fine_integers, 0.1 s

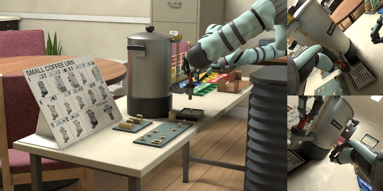R 451 -94 132, 39 38 -84, 86 18 48, 0, tips 11 37 105, 21 40 102, 2 41 103. L 431 41 188, 6 -2 -100, -99 -13 -6, 2, tips 12 -30 104, 20 -44 106, 4 -46 105. Base. Camera -286 1744 548, 47 -85 -24, -88 -48 0
45068,-9422,13170,17596,23498,8479,0,1083,3691,10457,2055,3959,10193,233,4135,10319,43125,4092,18781,-23435,20470,-877,244,1166,-3002,10397,1968,-4436,10576,425,-4575,10477,0,0,0

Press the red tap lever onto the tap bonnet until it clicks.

45125,-9424,13175,17597,23499,8468,0,1071,3557,10426,2102,3937,10115,282,4099,10275,43163,4102,18728,-23439,20486,-812,0,1366,-3852,10147,1819,-3888,10376,475,-4225,10329,3,-1,1
